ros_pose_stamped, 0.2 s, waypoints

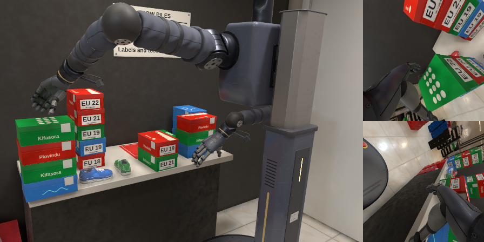R 274 9 24, 40 -4 -91, -9 99 -9, 96, tips 15 -25 115, 21 119 116, 4 120 117, -13 120 113, -27 111 98. L 392 660 287, -10 56 -82, -99 -2 10, 96, tips 15 26 115, 21 -119 116, 4 -119 117, -12 -120 113, -28 -114 95. Base. Camera -664 855 508, 78 -57 -23, -58 -81 4
right_pose: {position: {x: 0.2739, y: 0.0094, z: 0.0243}, orientation: {x: -0.052, y: 0.977, z: -0.033, w: 0.204}}
right_gripper: {position: 0.0960}
right_thumb: {thumb_x: 0.0151, thumb_y: -0.0253, thumb_z: 0.1154}
right_index: {index_x: 0.0212, index_y: 0.1187, index_z: 0.1162}
right_middle: {middle_x: 0.0044, middle_y: 0.1195, middle_z: 0.1171}
right_ring: {ring_x: -0.0128, ring_y: 0.1197, ring_z: 0.1133}
right_little: {little_x: -0.0267, little_y: 0.1106, little_z: 0.0977}
left_pose: {position: {x: 0.3920, y: 0.6599, z: 0.2866}, orientation: {x: -0.672, y: 0.678, z: 0.244, w: 0.170}}
left_gripper: {position: 0.0960}
left_thumb: {thumb_x: 0.0147, thumb_y: 0.0258, thumb_z: 0.1155}
left_index: {index_x: 0.0210, index_y: -0.1190, index_z: 0.1161}
left_middle: {middle_x: 0.0040, middle_y: -0.1194, middle_z: 0.1171}
left_ring: {ring_x: -0.0122, ring_y: -0.1196, ring_z: 0.1134}
left_little: {little_x: -0.0277, little_y: -0.1140, little_z: 0.0951}
base: {forward: 0.0000, left: 0.0000, turn_left: 0.000}

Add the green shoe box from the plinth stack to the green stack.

right_pose: {position: {x: 0.2739, y: 0.0093, z: 0.0245}, orientation: {x: -0.052, y: 0.977, z: -0.033, w: 0.204}}
right_gripper: {position: 0.0949}
right_thumb: {thumb_x: 0.0154, thumb_y: -0.0250, thumb_z: 0.1150}
right_index: {index_x: 0.0213, index_y: 0.1186, index_z: 0.1163}
right_middle: {middle_x: 0.0045, middle_y: 0.1204, middle_z: 0.1170}
right_ring: {ring_x: -0.0128, ring_y: 0.1198, ring_z: 0.1133}
right_little: {little_x: -0.0273, little_y: 0.1127, little_z: 0.0955}
left_pose: {position: {x: 0.3912, y: 0.6599, z: 0.2415}, orientation: {x: -0.672, y: 0.678, z: 0.244, w: 0.170}}
left_gripper: {position: 0.0954}
left_thumb: {thumb_x: 0.0156, thumb_y: 0.0191, thumb_z: 0.1188}
left_index: {index_x: 0.0209, index_y: -0.1127, index_z: 0.1203}
left_middle: {middle_x: 0.0040, middle_y: -0.1104, middle_z: 0.1230}
left_ring: {ring_x: -0.0121, ring_y: -0.1113, ring_z: 0.1186}
left_little: {little_x: -0.0282, little_y: -0.1011, little_z: 0.1039}
